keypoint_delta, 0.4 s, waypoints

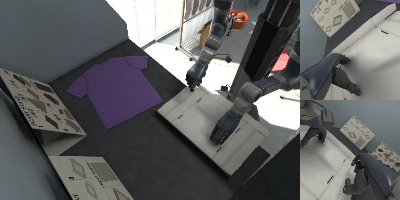R 186 894 693, -14 96 -24, -56 -28 -78, 28, tips 16 17 107, 16 77 108, 6 44 75, -10 40 66, -21 39 59. L 289 962 492, -1 100 -2, 73 2 68, 95, tips 15 8 124, 21 -103 125, 4 -99 125, -13 -105 121, -28 -104 103. Base. Camera 1738, -3 82 58, 100 4 0

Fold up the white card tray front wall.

R563519547483499487480487483t500500500i500500500m500500500l500500500 L499510500508496508501503502t500501500i500500500m500495501r500499500l500500500
